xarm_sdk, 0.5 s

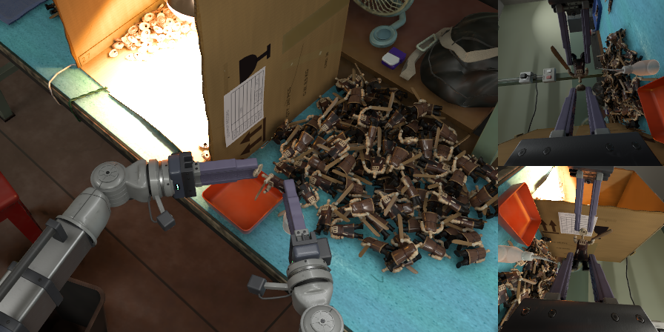R 685 -133 197, 83 55 -1, 0 1 100, 29. L 705 -53 197, 54 -84 -1, 0 1 -100, 18. Camera 177 -300 1045, 51 24 -82, 42 -91 -1
right.set_servo_cartesian([685.3, -133.4, 196.7, 90.5, 0.3, 123.5])
right.set_gripper_position(312)
left.set_servo_cartesian([704.6, -53.1, 197.2, -90.4, 0.4, -147.6])
left.set_gripper_position(188)

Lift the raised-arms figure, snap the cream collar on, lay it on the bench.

right.set_servo_cartesian([690.1, -129.7, 196.8, 90.4, 0.3, 123.5])
right.set_gripper_position(1)
left.set_servo_cartesian([704.9, -56.9, 197.4, -90.3, 0.4, -147.6])
left.set_gripper_position(0)
